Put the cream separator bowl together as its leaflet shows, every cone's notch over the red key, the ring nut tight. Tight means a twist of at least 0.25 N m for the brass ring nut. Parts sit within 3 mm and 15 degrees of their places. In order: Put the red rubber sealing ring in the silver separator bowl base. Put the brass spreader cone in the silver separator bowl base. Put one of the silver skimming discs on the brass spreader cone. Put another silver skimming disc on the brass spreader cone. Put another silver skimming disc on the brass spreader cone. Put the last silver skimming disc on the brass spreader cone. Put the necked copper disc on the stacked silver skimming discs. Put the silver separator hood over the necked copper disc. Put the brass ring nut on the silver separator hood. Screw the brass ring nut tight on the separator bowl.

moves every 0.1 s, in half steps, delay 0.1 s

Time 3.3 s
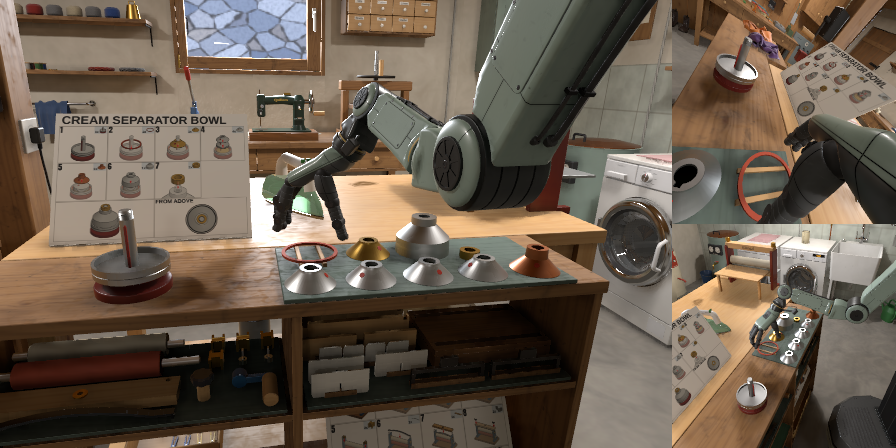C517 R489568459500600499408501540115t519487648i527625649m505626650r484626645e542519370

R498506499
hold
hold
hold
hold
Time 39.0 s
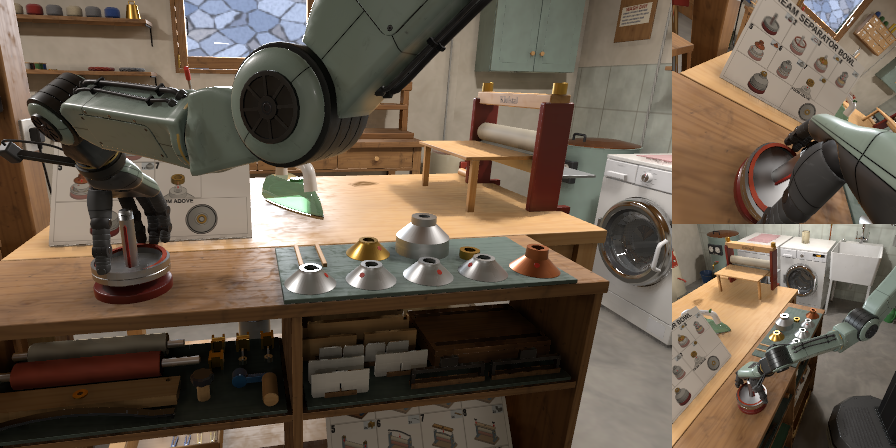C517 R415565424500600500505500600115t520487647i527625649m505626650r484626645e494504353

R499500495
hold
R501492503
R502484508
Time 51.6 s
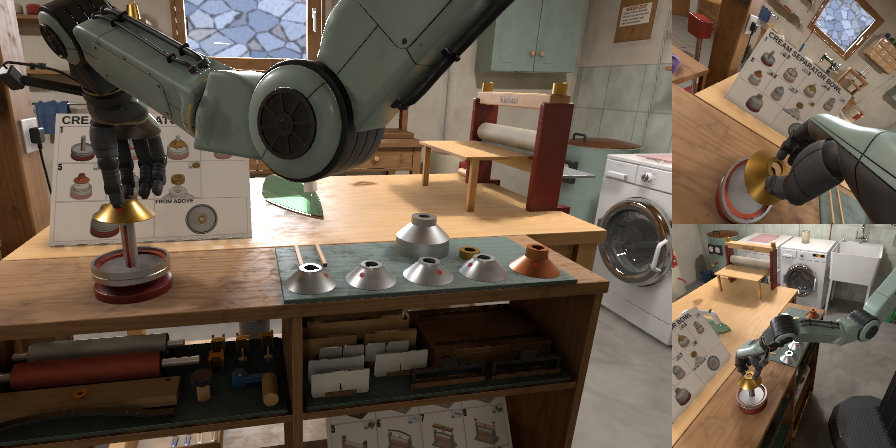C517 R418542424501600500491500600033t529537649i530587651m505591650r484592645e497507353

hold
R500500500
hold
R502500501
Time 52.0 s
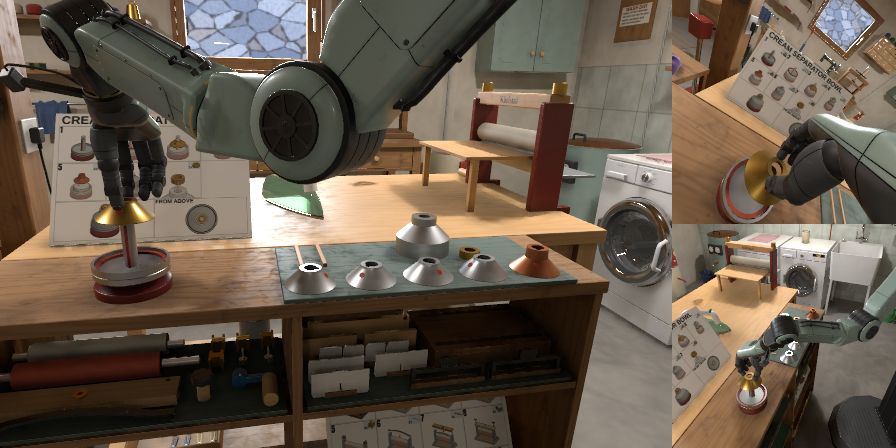C517 R418542424500600500491500600033t529537649i530587651m505591650r484592645e498507353

hold
hold
hold
R500506500
R500514500
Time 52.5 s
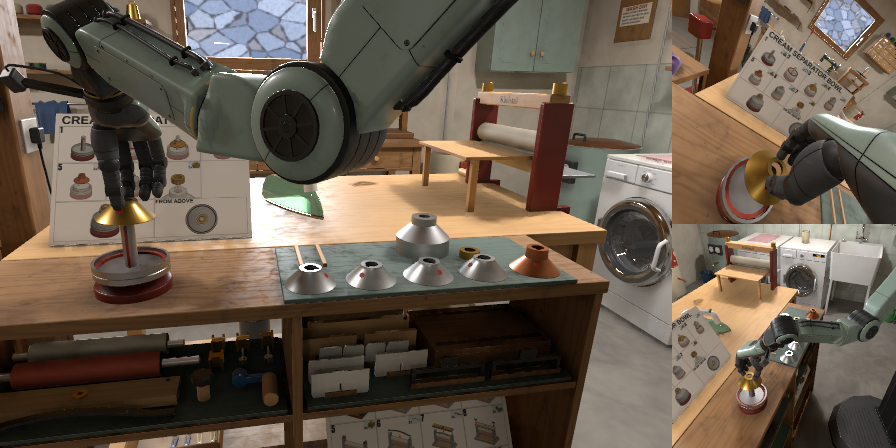C517 R418543424500600500491500600033t529537649i530587651m505591650r484592645e498507353

R500516500
R500516500
R500520500
R500524500
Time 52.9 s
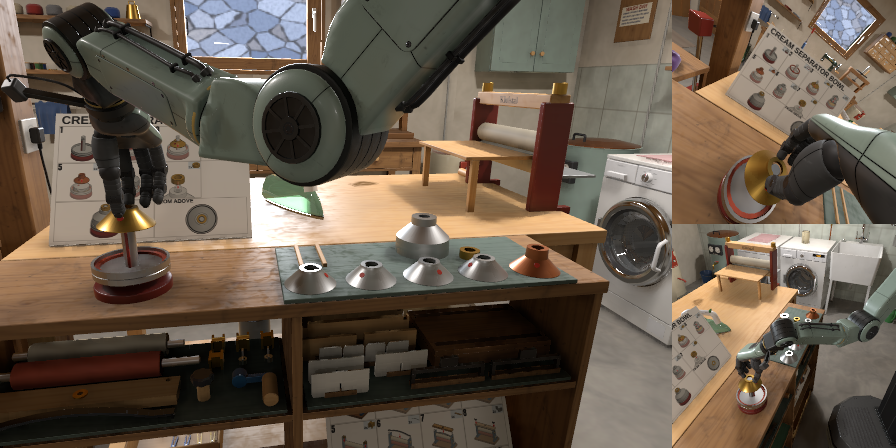C517 R418547424500600500491500600033t529537649i530587651m505591650r484592645e498508353

R502526501
R502526501
R500528500
R500530500
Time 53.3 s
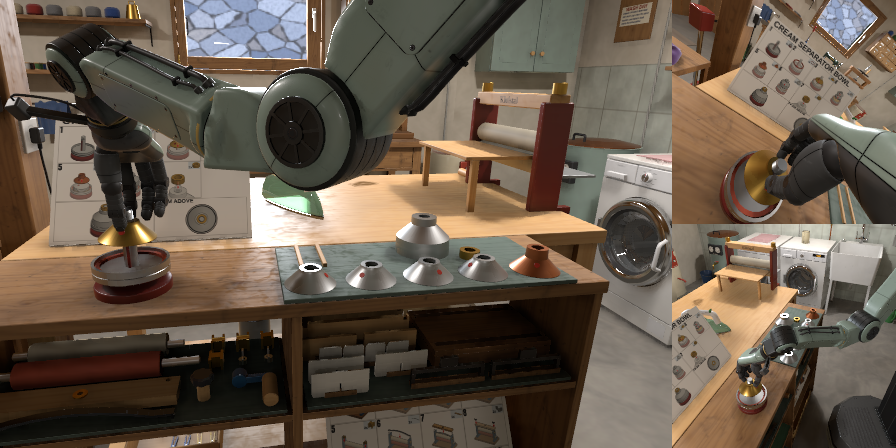C517 R418552424500600500491500600033t529537649i530587651m505591650r484592645e499509352

R500528500
R502528501
R502528501
R503528499
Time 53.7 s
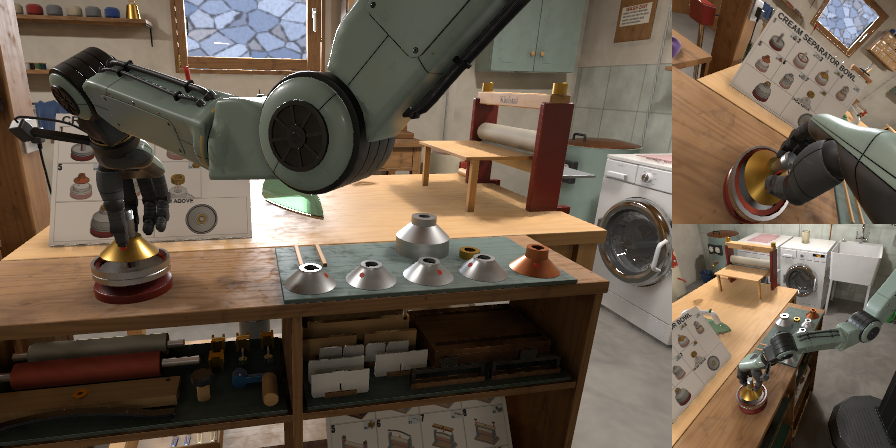C517 R418559424500600500491500600033t529537649i530587651m505591650r484592645e500510352

R500520500
R500512500
R500504500
hold
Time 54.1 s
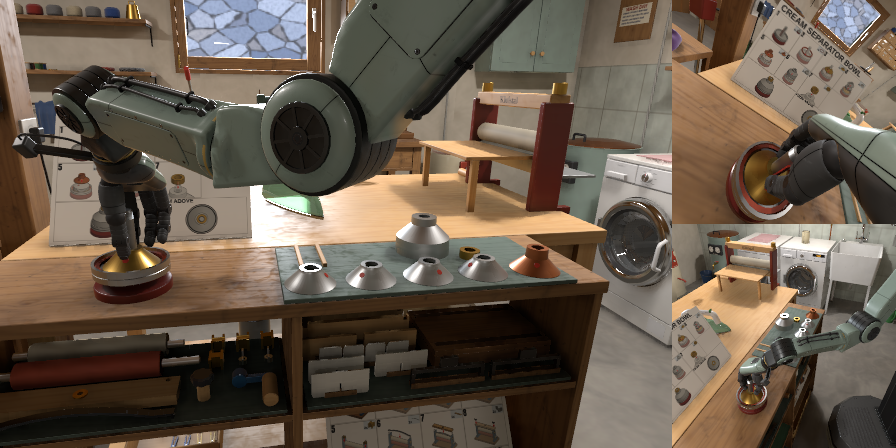C517 R418563424500600500491500600033t529537649i530587651m505591650r484592645e500510352

hold
Rt501506499i500495499
Rt500499500i500499500
R500498500i500501500m500501500r500501500
hold
Rt500499500i500501500m500502500r500502500
R500496500i500501500m500502500r500502500
R500482500t500495500i500505500m500505500r500505500
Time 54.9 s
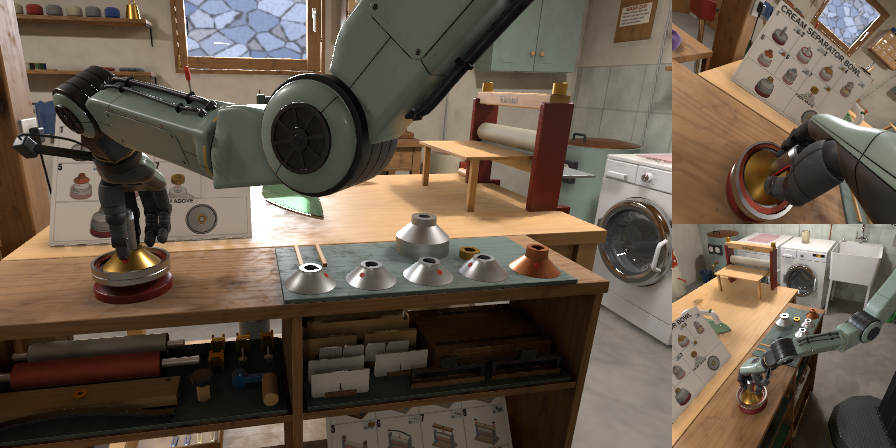C517 R418563424500600500491500600037t529534650i530589651m505593650r484593645e500510352

R500462500t495489499i499506499m500508500r500508500
R502434501t493484499i498507499m500510500r500510500
R506414501t493486499i498506499m500509500r500509500
R527418502498490499500i498503500m500504500r500505500
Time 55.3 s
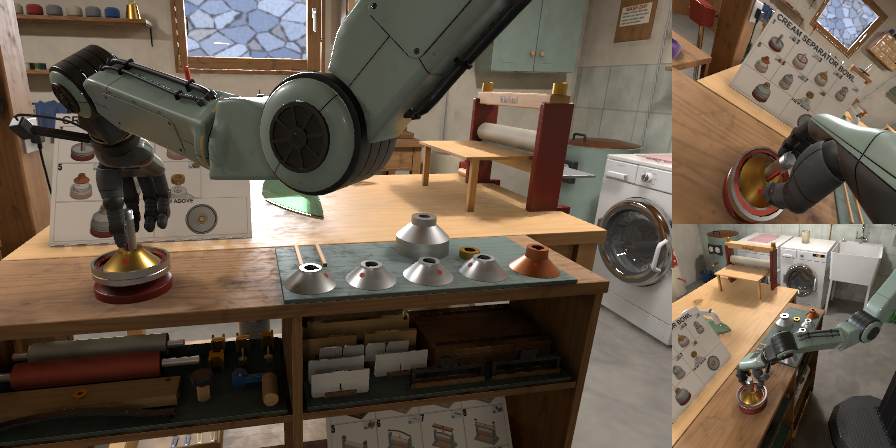C517 R418555424500600500491500600055t525524649i529595650m505601650r484601646e500509352

R549434503498478499500t497496500i499500500r500501500
R568468508498470499500t498499500m500498500r500498500
R577496508500466500500r500497500
R579510507500464500500m500497500r500497500
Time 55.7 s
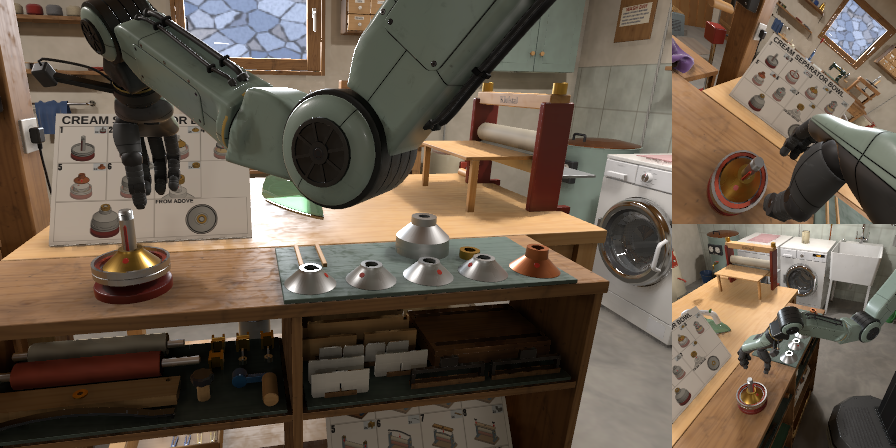C517 R428541425500600500477500597067t520515649i527597650m505605650r484605646e507514352

R578514506498464499500m500497500r500497500
R576514505498464499500m500497500
R576514505500464500500m500497500r500497500
R577514508500464500500m500497500r500497500
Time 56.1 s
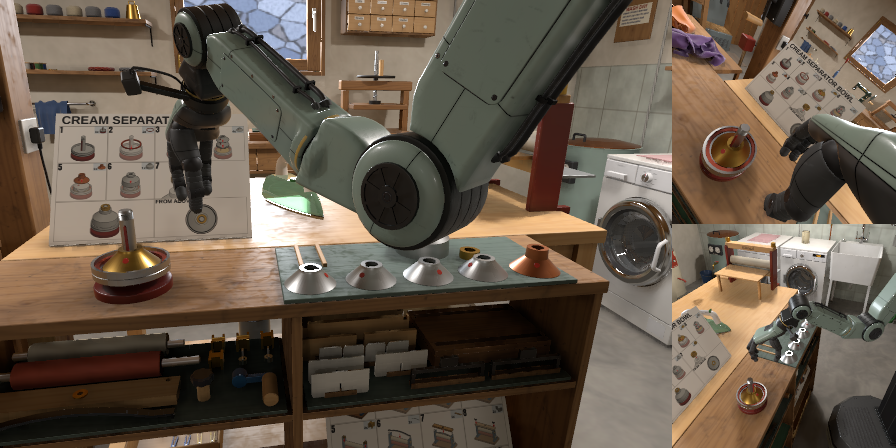C517 R445543426500600500451500587064t520515649i527597650m505601650r484602646e522522350

R577514508498464499500m500497500r500497500
R578514506498464499500r500498500
R576514505498464499500
R576514505498464499500m500499500r500499500
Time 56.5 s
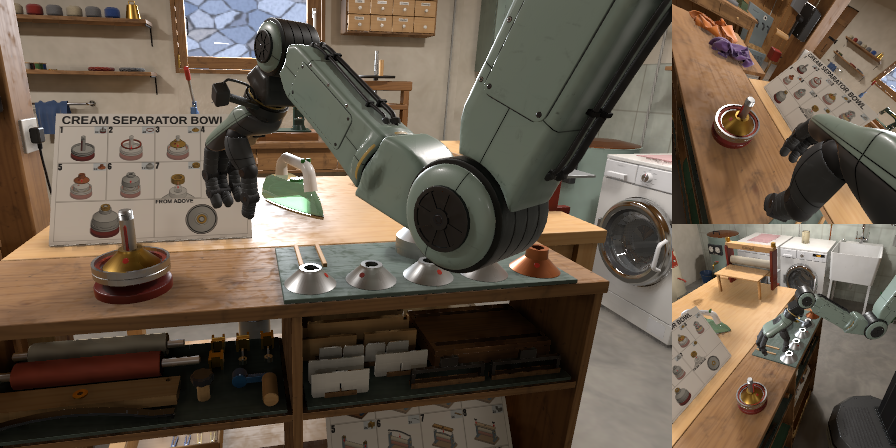C517 R464547427500600500426500567063t520516649i527597650m505598650r484598646e537527348

R577514508500464500500
R577518508500464500500
R573524506498466499500
R566540506499466497500
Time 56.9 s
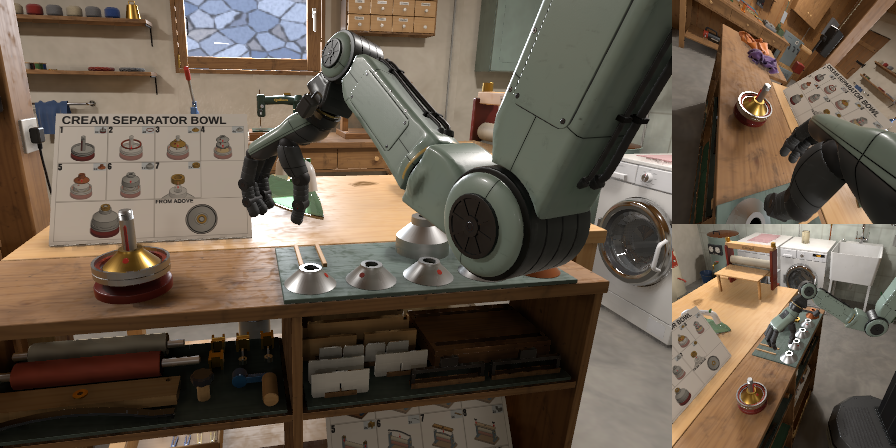C517 R479549429499600501412499547062t520516649i527597650m505597650r484598646e543528348

R555554505499470497500
R536558503498480499500
R518552501
R506532501
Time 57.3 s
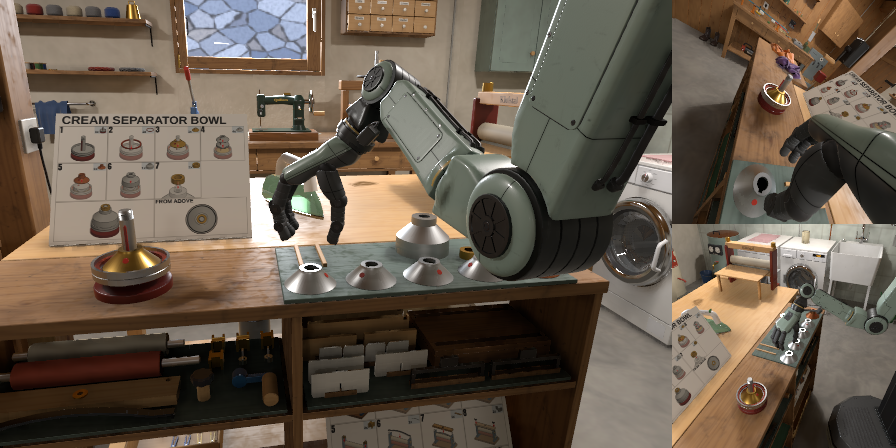C517 R491560429500600500404500526062t520516649i527597650m505597650r484598646e547529349

R500512500501500498500
R500502500
hold
hold
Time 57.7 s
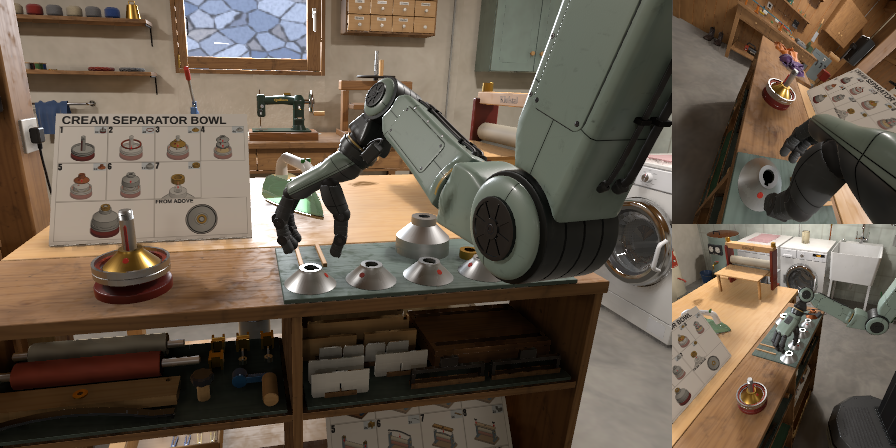C517 R492564430500600500403500526062t520516649i527597650m505597650r484598646e548529348

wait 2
R500512500t500503500i500496500m500496500r500496500
R500524500499498502500t500505500i500495500m500495500r500495500
R500530500i500495500m500495500r500495500
R500530500t500501500i500499500m500499500
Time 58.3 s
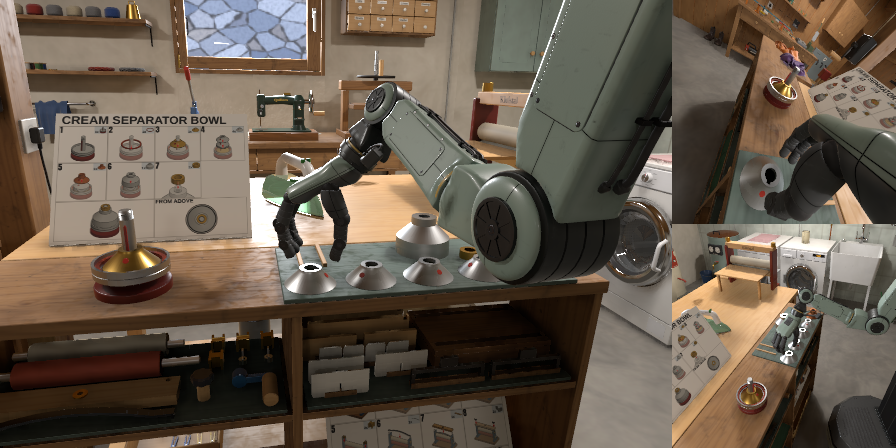C517 R492567430500600500403500525056t520518649i527594650m505594650r484594646e548529347

R500524500t500506499i500496499m500498499
R500516500t500502500i500499500m500499500
R500508500t500503500i500497500m500498500
Rt500499500i500501500m499500500
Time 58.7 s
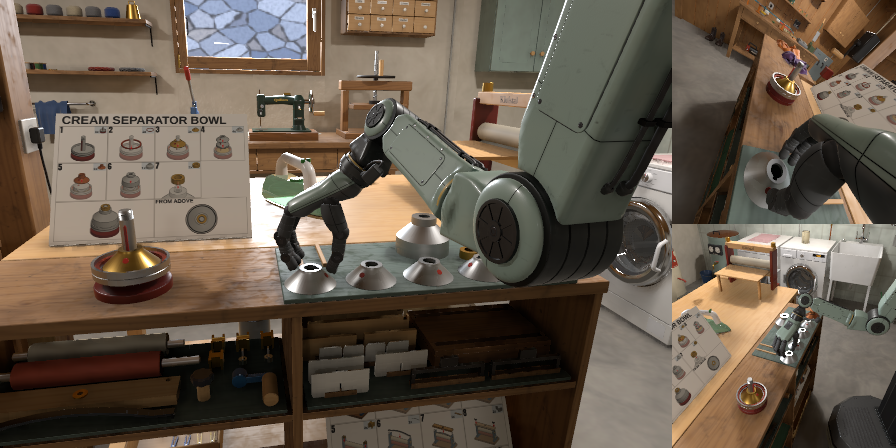C517 R492572430500600500403500525048t520523648i527590649m506591650r484592646e548529347

Rt500499500
Ri500501500m500501500
Rt508506501i500497501
Rt506506501i502497501
Rt505510500i502492499
